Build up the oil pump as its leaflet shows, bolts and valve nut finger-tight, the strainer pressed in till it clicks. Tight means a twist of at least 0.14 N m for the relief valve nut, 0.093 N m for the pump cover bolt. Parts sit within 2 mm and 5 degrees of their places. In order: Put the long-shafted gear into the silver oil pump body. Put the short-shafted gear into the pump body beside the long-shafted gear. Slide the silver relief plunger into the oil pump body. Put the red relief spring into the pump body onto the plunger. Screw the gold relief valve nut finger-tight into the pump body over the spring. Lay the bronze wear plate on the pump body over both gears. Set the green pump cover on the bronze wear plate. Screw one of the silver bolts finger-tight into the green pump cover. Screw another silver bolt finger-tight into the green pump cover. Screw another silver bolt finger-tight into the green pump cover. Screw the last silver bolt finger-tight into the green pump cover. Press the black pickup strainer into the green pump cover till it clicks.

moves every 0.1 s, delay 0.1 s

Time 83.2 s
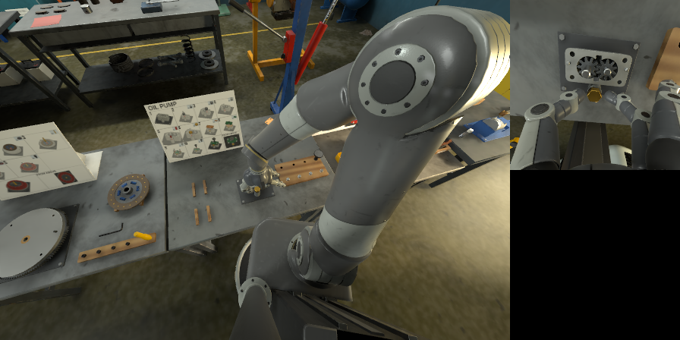C560 R501678329500600500585500552034t500470676i530616665m500528678r470620661e541526292 E508560

R500500500500446500500i500508493e515504509
R500500500499451500500i500507494
R500500500499470500500i500504496
R500500500r500501499
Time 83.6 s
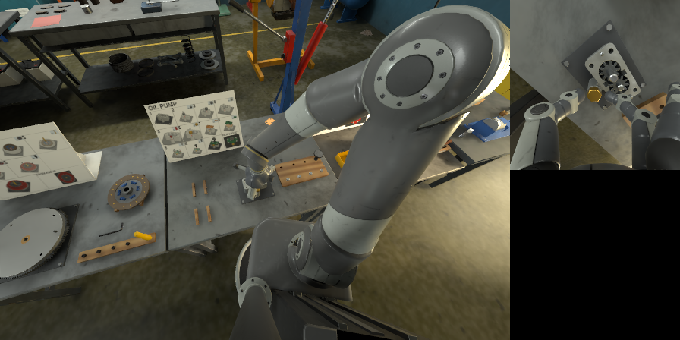C560 R501678329500600500533500594035t500470676i530624658m500528678r470624658e546528296 E508560

hold
Ri500501499
R500500500500497500500t500504500m500496500
R499500500500477500500t500505500m500495500
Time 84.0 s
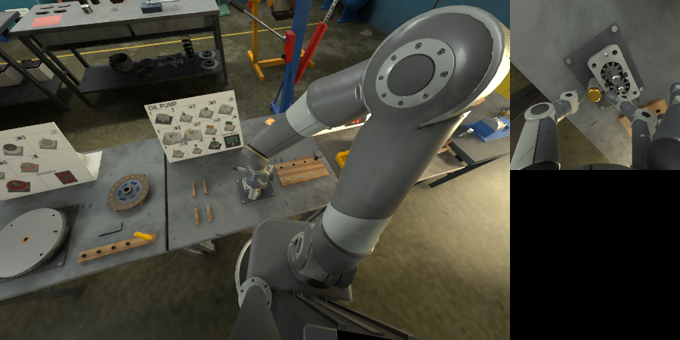C560 R501678329500600500531500595034t500470676i530625657m500527678r470625657e546528296 E508560

R500500500500460501500t500505500
R501500500500471501500t500505500m500495500
Rt500500499m500495500
Rt500499500m500495500
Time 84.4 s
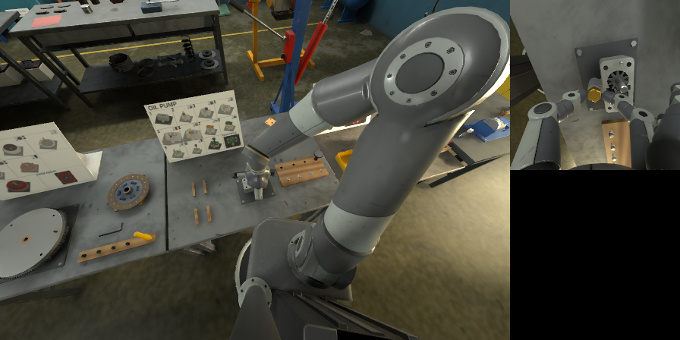C560 R501678329500600500492500600023t500475676i530625657m500521678r470625657e549529298 E508560

R500500500500505499500m500495500
R500500500500524500500t500506499i500498502m500493498r500498502
R500500500500544500500t500512497i500495505m500486494r500493506e490496494
R501500499500553500500t500516495i500493506m500479491
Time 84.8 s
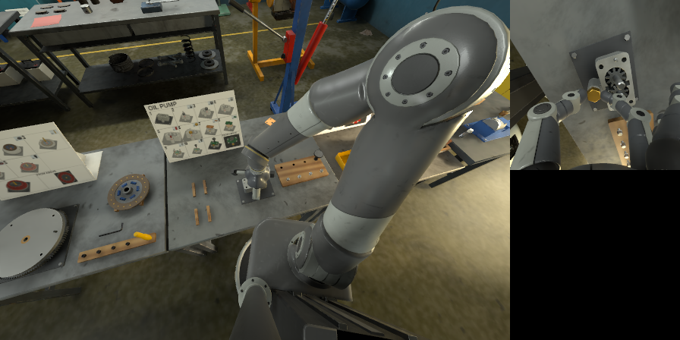C560 R501678329500600500527500596021t500475676i530623658m500519678r470623658e547528296 E508560

R500500500500554500500i500492506m500479491r500492506
R500499500500553500500t500515495i500492506m500478491r500492506
R500499500500553500500i500492506r500492506
R500499500500553500500i500492505r500492505e490497493
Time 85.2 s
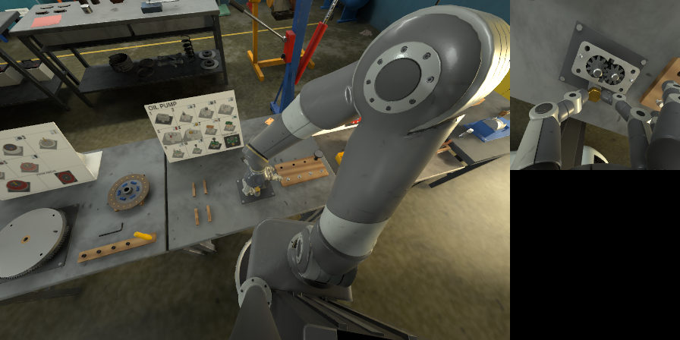C560 R501678329500600500590500544019t500477676i530614665m500519678r470613666e540526292 E508560

R500499500500553500500i500492505r500492505
R500499500500554499500i500492505r500492505
R500499500500550499500i500492505r500492505
R500499500501530500500i500492505r500492505
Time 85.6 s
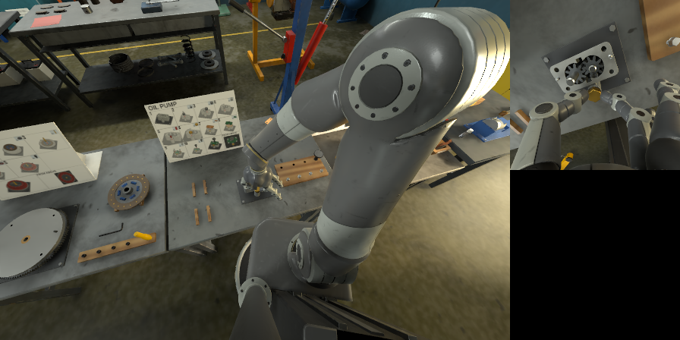C560 R501678329500600499594500465019t500477676i530604672m500519678r470604672e536525290 E508560

R500499500501509500500i500493504r500493503
R500499500500501500500
hold
Rt500510496m500483493r500498501
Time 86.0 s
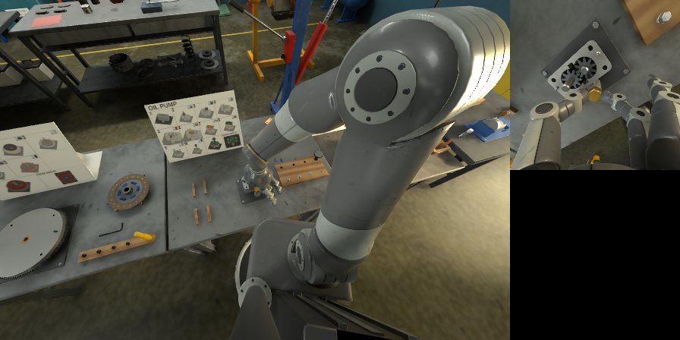C560 R501678328500600500590500457019t500477676i530598675m500519678r470597675e535525289 E508560

Rt500503499i500501500m500494498r500500501
R500499500500499500500t500499500m500501500r500501500
Rt500498500m500502500
R500500500500496500500t500497500m500503500
R500500500500477500500t500496500m500504500e507501504
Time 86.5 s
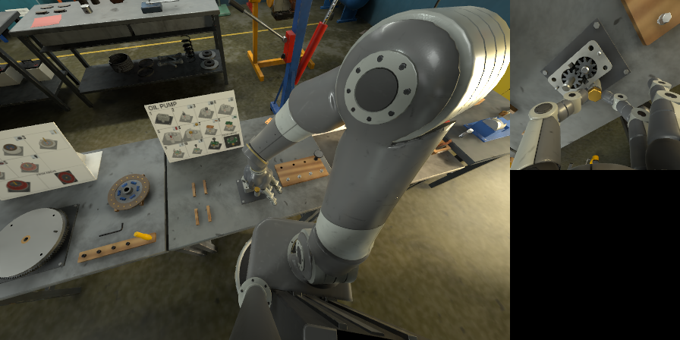C560 R501678329500600500592500460024t500475676i530599675m500522678r470597675e535525289 E508560

R500500500500456500500t500494500i500511493m500507500r500513492
R501500501500447500500t500496500i500513492m500505500r500517490
R500500500500446500500i500520486r500519488
R500500500500447500500t500499500i500516488r500516489
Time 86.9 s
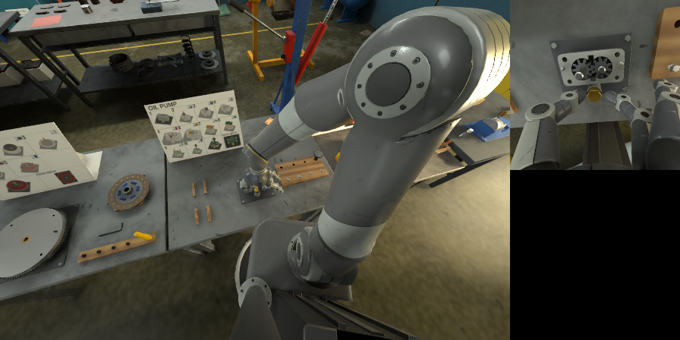C560 R501678329500600500594500534034t500470676i530611668m500528679r470613666e540526292 E508560

R500500500500447500500r500511491e514504509
R500500500500447500500i500507494r500507494
R500500500499451500500
R500500500499470500500
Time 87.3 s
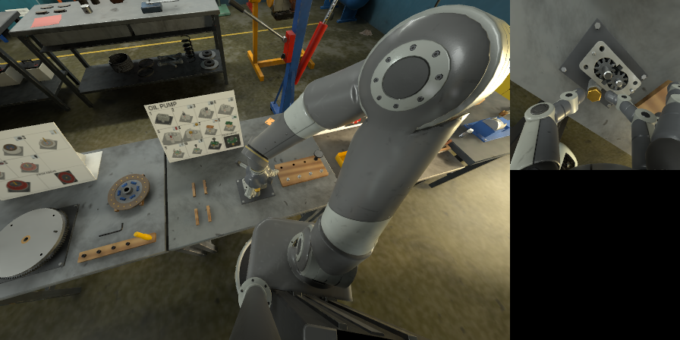C560 R501678329500600500541500591035t500470676i530623658m500528679r470621661e545528295 E508560

R500500500500490500500
Ri500501499r500505496
hold
R500500500500497500500t500504500m500495500r500504497
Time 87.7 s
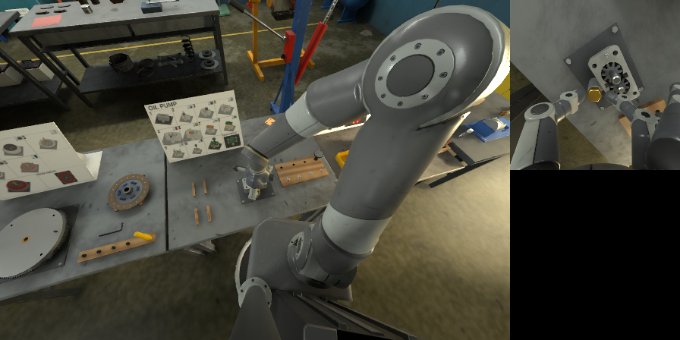C560 R501678329500600500532500595035t500470676i530624657m500528678r470624657e546528296 E508560

R500500500500477500500t500505500m500494500
R500500500500461500500t500505500
R500500500500472500500t500505500m500494500
Rt500505500m500494500
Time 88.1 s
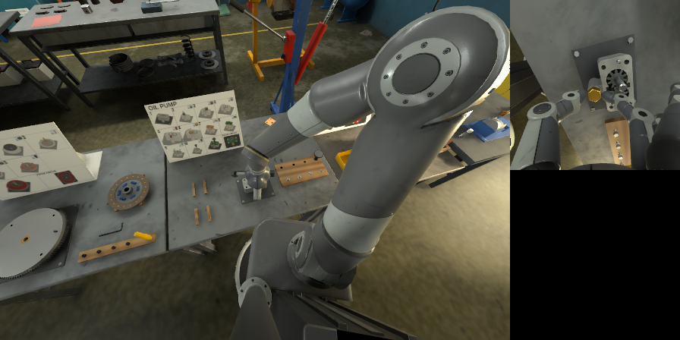C560 R500678329500600500493500600024t500475676i530624657m500522678r470624658e548529297 E508560

R500500500t500500499m500494500
R500500500500505500500t500502499m500495498e503501502
R500500500500524500500t500508497i500495504m500488495r500498501e497500499
R501500500499544500500t500514495i500493506m500481491r500494505
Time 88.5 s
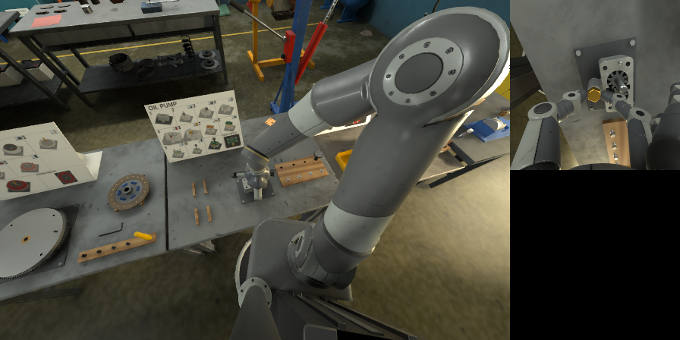C560 R500678329500600500509500600021t500475676i530624657m500519678r470623659e548529297 E508560

R500500500500552500500t500516495i500493506m500478491r500491507
R500500500500553500500i500492506m500478491r500492506
R500499499500554500500i500492506r500495504
R500500500501554500500i500492506r500498501
